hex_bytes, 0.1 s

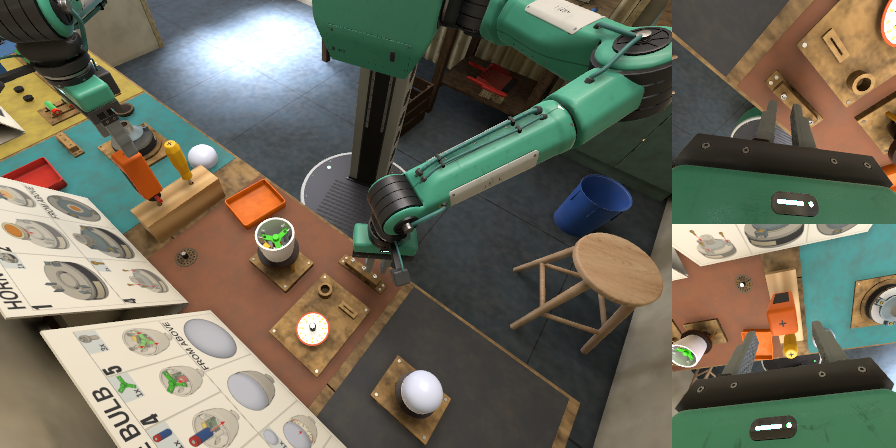R -379 400 445, 1 100 0, -77 0 64, 70. L 103 592 297, 0 100 0, -100 0 6, 18. Base. Camera 657, 3 83 56, 100 -3 0

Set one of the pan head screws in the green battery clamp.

8008008008008008005D17FD8008067F87FF7FCD53800800800
